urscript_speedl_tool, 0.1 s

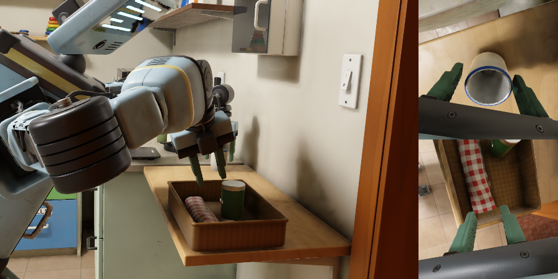R 15 235 885, 23 91 34, 92 -32 24, 36. L 49 334 1511, 1 100 0, 97 -1 -26, 74. Base. Camera 381, 1 18 98, 100 -5 0

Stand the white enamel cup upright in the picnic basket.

speedl(in_tool([0.000, 0.000, 0.000, 0.00, 0.00, 0.00]), a=5) # right
rq_move(172) # right
speedl(in_tool([0.000, 0.000, 0.000, 0.00, 0.00, 0.00]), a=5) # left
rq_move(94) # left
set_base([0.000, 0.000, 0.00])
